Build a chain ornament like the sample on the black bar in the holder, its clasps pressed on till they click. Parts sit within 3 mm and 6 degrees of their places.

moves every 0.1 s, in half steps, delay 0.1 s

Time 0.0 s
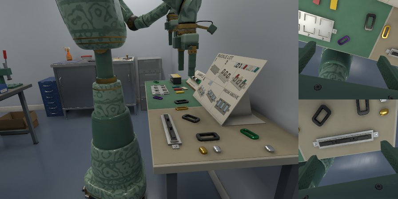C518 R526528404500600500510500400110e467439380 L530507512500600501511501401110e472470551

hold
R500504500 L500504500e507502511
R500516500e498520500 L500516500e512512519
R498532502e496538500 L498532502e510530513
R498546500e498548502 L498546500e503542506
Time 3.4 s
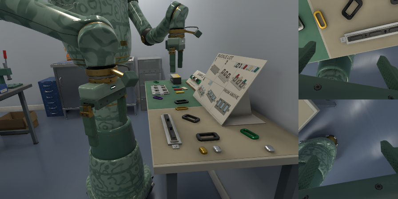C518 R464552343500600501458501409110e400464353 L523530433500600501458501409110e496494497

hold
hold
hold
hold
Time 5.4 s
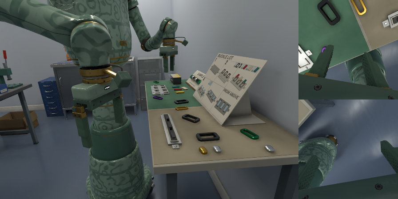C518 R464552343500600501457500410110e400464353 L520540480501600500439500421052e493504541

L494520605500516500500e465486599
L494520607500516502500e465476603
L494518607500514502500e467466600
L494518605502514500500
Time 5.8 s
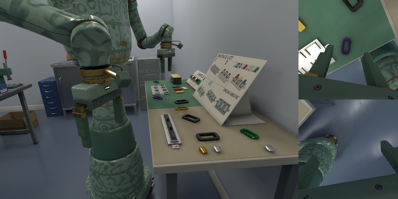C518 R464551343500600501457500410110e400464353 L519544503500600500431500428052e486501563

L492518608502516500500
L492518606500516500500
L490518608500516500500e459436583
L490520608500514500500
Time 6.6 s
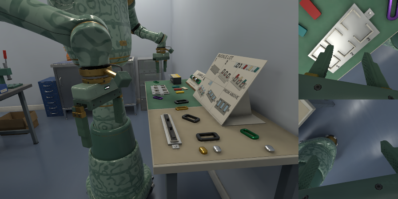C518 R464551343500600501457500410110e400464353 L515552549500600500416500446052e470474599

L488526604500514500500e461454527
L488526602500516498500e464462518
L488526604502516498500e467468514
L488526604502512500500e458486505
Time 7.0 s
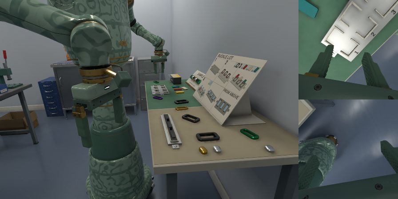C518 R464551343500600500457500410110e400464353 L512558571500600499410500456052e462465604

L488528602500506500500e449514490
L488530602e445530480
L486532602502502500500e460530480
L485532600e483520488
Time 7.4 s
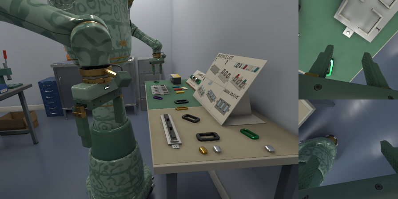C518 R464551343500600500457500410110e400464353 L509564594500600499408499460052e452465603

L487532598e499514492
L489534594
L489536582
L492540555
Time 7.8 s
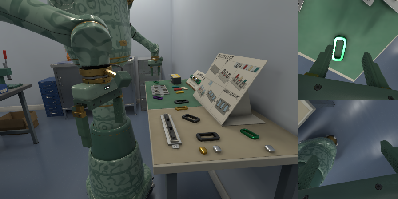C518 R464551343500600500457500410110e400464353 L506571615500600500408500460052e452469601

L497540527
L499526510
hold
hold
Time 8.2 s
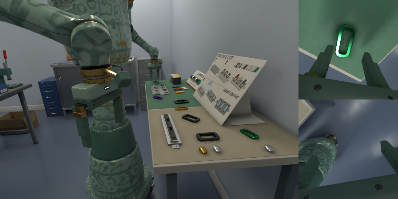C518 R464551343500600500457500410110e400464353 L505578621500600500408500460052e455475598

L500500498
L502504498500500500493
L508516497
L514528498
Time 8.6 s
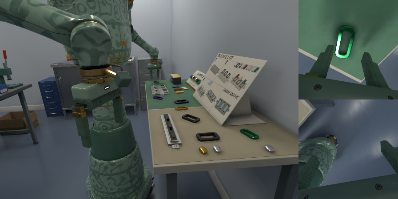C518 R464551343500600500457500410110e400464353 L506579620500600500408500460045e456475598

L514532498500498498500
L508530497
L502524498
L500514500
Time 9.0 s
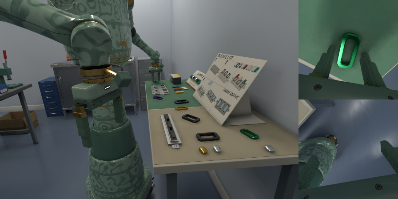C518 R464551343500600500457500410110e400464353 L508585620500600499409500460045e460481594

L500506500
L500502500
hold
L500500500500500500478
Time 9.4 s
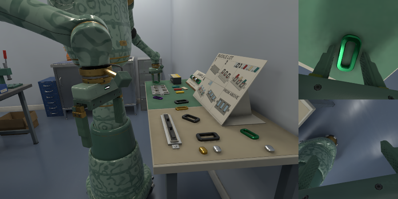C518 R464551343500600500457500410110e400464353 L508587620501600500409500460045e461482593

hold
hold
hold
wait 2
Le505492507
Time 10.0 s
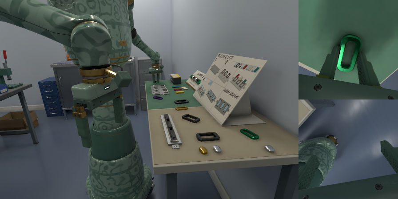C518 R464551343500600500457500410110e400464353 L508587620501600500409500460032e462482593

Le518476520
Le529466525
Le533464524
L498500500e535466520
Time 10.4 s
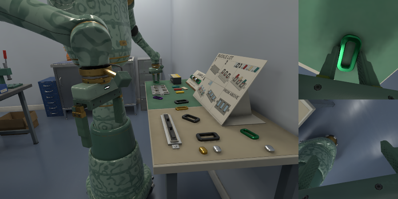C518 R464551343500600500457500410110e400464353 L508587620501600500409501460032e465478596

L498500500500500502500e538470516
L498500500e540474512
L498500500e537476508
Le537480506
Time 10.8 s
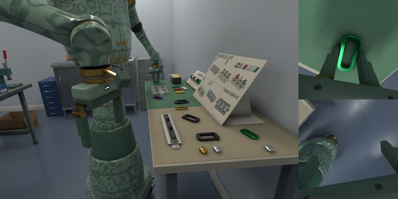C518 R464552343500600500457500410110e400464353 L508587620501600500409501460032e472472600

L498500500e534484502
Le534486500
Le532488498
L500498500e528488499
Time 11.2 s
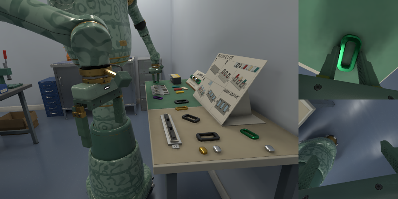C518 R464551343500600500457500410110e400464353 L508587620501600500408501460032e480468601

L498488500e521478504
L500470500
L499448490500502500500
L499436476500504500500
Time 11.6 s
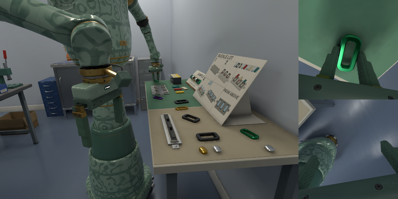C518 R464551343500600500457500410110e400464353 L508582620501600500408501460032e485462602

L499454460498504502500
L500478448498504502500
L501488441
L499488440498502500500
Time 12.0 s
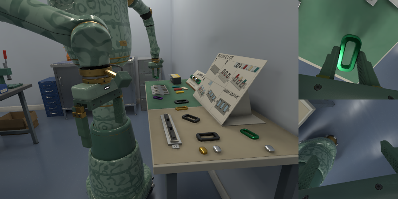C518 R464552343500600500457500410110e400464353 L508574611500600500407500463032e492449604

L499492436498504500500
L499494436
L500496432500502500500
L499498420500504500500
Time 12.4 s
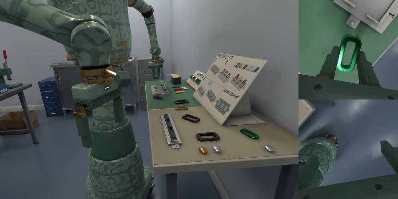C518 R464551343500600500457500410110e400464353 L508572597500600500406500465032e495446603

L501498403500506500500e505518493
L502498393500506500500
L502498391500506500500
L498500394500506500500
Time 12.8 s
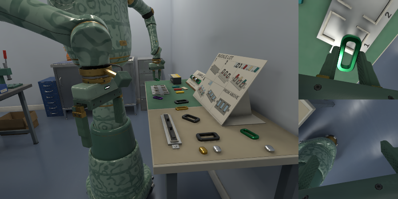C518 R464552343500600500457500410110e400464353 L509572574500600500405500469032e495452602

L500500391498506500500
L500500391498506500500
L502498391500506500500
L501498389
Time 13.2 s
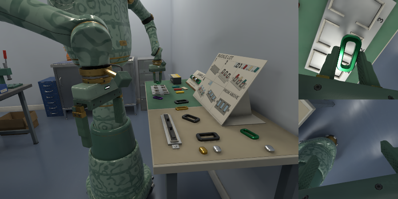C518 R464551343500600500457500410110e400464353 L509572553500600500404500473032e495460599

L500498391500506500500
L500500393500506500500
L500500393500506500500
L500500391500506498500
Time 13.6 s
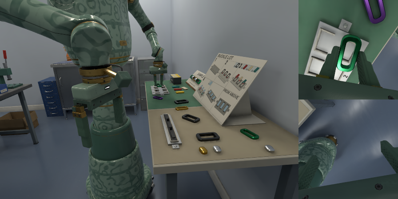C518 R464551343500600500457500410110e400464353 L509572530500600500403500477032e495475590

L500498391500506498500
L500498393500506500500
L500500393500506500500
L500500393500506500500
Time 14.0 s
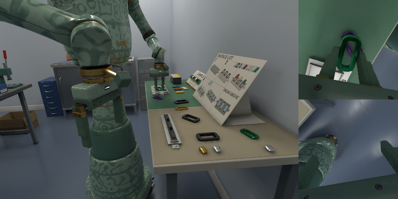C518 R464551343500600500457500410110e400464353 L509572506500600500402500481032e496490575

L500498393500506500500
L500498391500506498500
L500498391498506498500
L502498391498506500500
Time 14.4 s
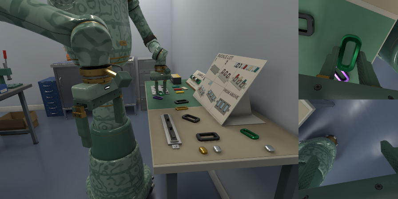C518 R464551343500600500457500410110e400464353 L510572483500600500401500486032e497499555

L500498395500506500500
L500498391500506500500
L500498391498506498500
L500498393498506498500
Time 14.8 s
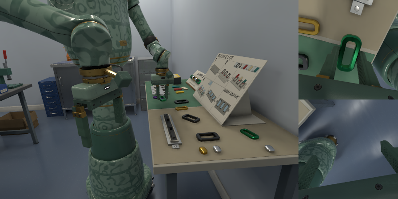C518 R464551343500600500457500410110e400464353 L510572459500600501400500490032e498502532

L500500395498506498500
L501504399498506500500
L501508407
L500520434500504498500
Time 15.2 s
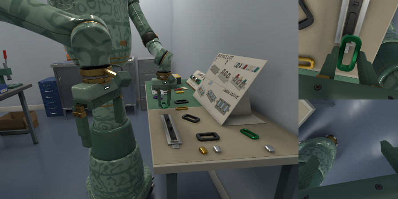C518 R464551343500600500457500410110e400464353 L510573437499600500400499495032e497498508

L501530460
L502522484
hold
L500502502498500500500
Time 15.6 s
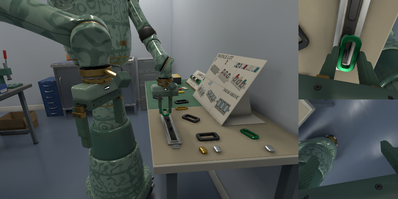C518 R464552343500600500457500410110e400464353 L510578429500600501400500496032e494492492

hold
hold
Le514494500
Le524486499
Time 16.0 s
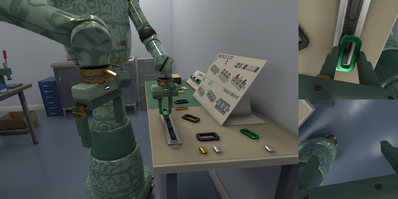C518 R464552343500600500457500410110e400464353 L510578429500600500400500496032e494492493

Le526484497
Le526482495
Le525480493
L498498502e523478491
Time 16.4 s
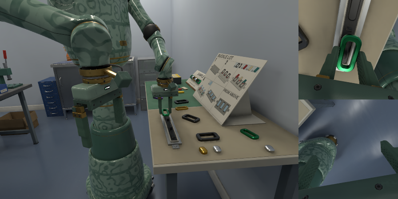C518 R464552343500600500457500410110e400464353 L511578429501600500400501496032e499489492

L500500502e519478490
L506506503e507488491
L510512503e495496493
L506512501
